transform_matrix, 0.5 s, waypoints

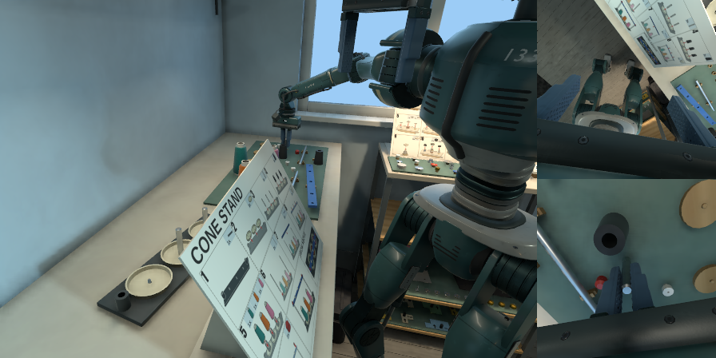R 66 -756 876, -2 -1 -100, 68 -74 0, 12. L 352 -9 1257, 0 0 -100, 0 -100 0, 110. Base. Camera 689 350 1295, -40 -81 -42, -90 43 3
right matrix: 0.738 0.675 -0.016 0.066 0.675 -0.738 -0.013 -0.756 -0.021 -0.002 -1.000 0.876; gripper: 0.012
left matrix: 1.000 0.000 0.000 0.352 0.000 -1.000 0.000 -0.009 0.000 0.000 -1.000 1.257; gripper: 0.110
base: 0.000 0.000 0.000

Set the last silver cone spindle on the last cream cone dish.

right matrix: 0.706 0.708 -0.017 0.084 0.708 -0.706 -0.009 -0.755 -0.018 -0.006 -1.000 0.947; gripper: 0.000
